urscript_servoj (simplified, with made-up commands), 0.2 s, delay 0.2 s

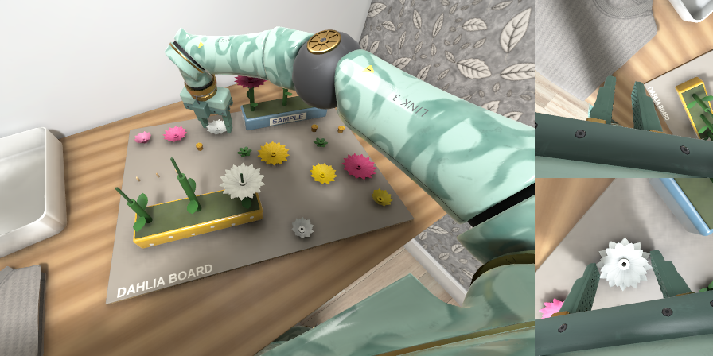R joints 105 1 -111 39 -109 89 -128, 696 -98 810, 13 -11 -99, -64 -77 0, 63. L joints 141 77 -96 125 -119 139 -144, 380 343 1031, 0 0 -100, 61 -79 0, 21. Torso joints 204. Base. Head -24 54. Camera 195 -30 1226, 54 -24 -81, -41 -91 0
right: servoj([1.8306, 0.0126, -1.9384, 0.6740, -1.9086, 1.5597, -2.2385])
right: rq_move(109)
left: servoj([2.4613, 1.3404, -1.6831, 2.1884, -2.0749, 2.4217, -2.5054])
left: rq_move(206)
set_torso([0.204])
set_base([0.000, 0.000, 0.0000])
set_head([-0.4188, 0.9423])

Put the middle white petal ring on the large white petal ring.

right: servoj([1.8874, 0.0642, -1.9403, 0.8062, -1.9178, 1.5774, -2.1801])
right: rq_move(116)
set_base([0.000, 0.000, -0.0003])
set_head([-0.4162, 0.9408])
